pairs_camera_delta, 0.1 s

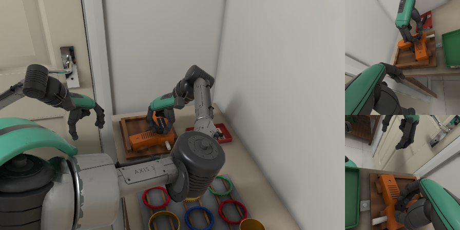R -37 44 966, -4 82 56, -92 -25 29, 18, tips 15 31 124, 24 65 125, 6 63 125, -10 40 63, -21 39 57. L -248 42 899, -3 81 58, -67 41 -62, 66, tips 15 -6 124, 24 -88 125, 7 -87 125, -10 -40 66, -21 -39 59. Base. Camera 659, 3 -81 -58

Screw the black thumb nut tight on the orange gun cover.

R: position x=+1 y=+1 z=+0 rotation rx=-0.9 ry=+20.2 rz=+13.5 grip=-15 thumb thumb_x=+1 thumb_y=+15 thumb_z=-5 index index_x=-1 index_y=-9 index_z=-2 middle middle_x=+0 middle_y=-7 middle_z=-2 ring ring_x=+0 ring_y=+0 ring_z=-3 little little_x=+1 little_y=+1 little_z=-2 | L: position x=+0 y=+0 z=-1 grip=+1 thumb thumb_x=+0 thumb_y=+0 thumb_z=+0 index index_x=+0 index_y=+0 index_z=+0 middle middle_x=+0 middle_y=-1 middle_z=+0 ring ring_x=+0 ring_y=+0 ring_z=-1 little little_x=+0 little_y=+0 little_z=+0 | base forward=+0 left=+0 turn_left=+0.0
